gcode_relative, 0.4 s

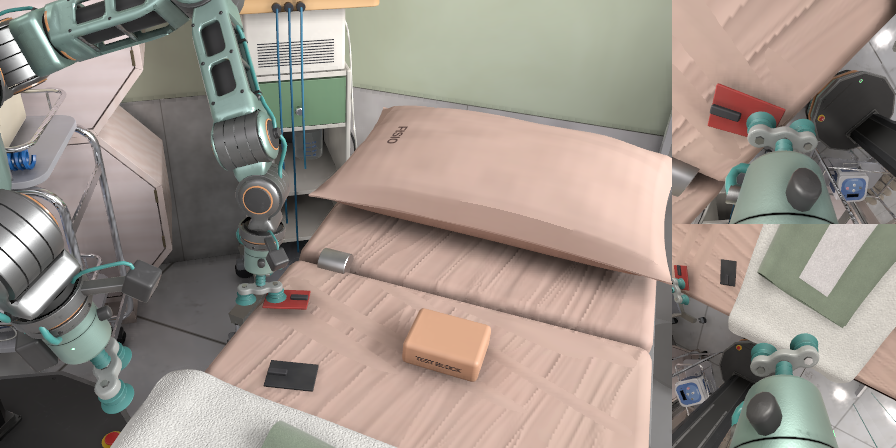R 606 -191 949, 17 25 -95, 63 -77 -9, 40. L 551 177 749, -2 -14 -99, -88 -47 9, 0. Camera 982 -534 1432, -33 77 -55, 92 39 0

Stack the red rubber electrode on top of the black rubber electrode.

T2 G91 G1 X29.2 Y-44.9 Z36.5 A1.0 B4.2 C-1.3 S0.0
